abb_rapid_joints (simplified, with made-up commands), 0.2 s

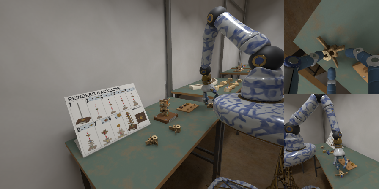R joints 12 40 -14 126 -35 13 -13, 382 -221 828, -3 -29 -96, 91 38 -15, 46, tips 0 -27 147, 34 20 147, -23 13 147. Torso joints 569. Base. Camera -63 756 1168, 78 -58 -26, -61 -79 -8
MoveAbsJ [12.1,39.5,-13.8,125.5,-34.5,13.3,-12.6], v10, fine, tool0;
g_MoveTo 45.8;
Set_thumb [0.0,-26.9,146.5];
Set_index [33.9,19.8,146.9];
Set_middle [-22.9,13.3,146.9];
Set_torso [568.6];
Set_base [0.0,0.0,0.0];

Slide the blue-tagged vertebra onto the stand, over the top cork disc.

MoveAbsJ [10.6,42.6,-15.2,125.0,-34.7,10.6,-11.2], v100, fine, tool0;
g_MoveTo 46.0;
Set_thumb [0.0,-27.0,146.5];
Set_index [34.1,20.0,146.9];
Set_middle [-22.7,13.4,147.0];
Set_base [0.3,0.0,0.0];
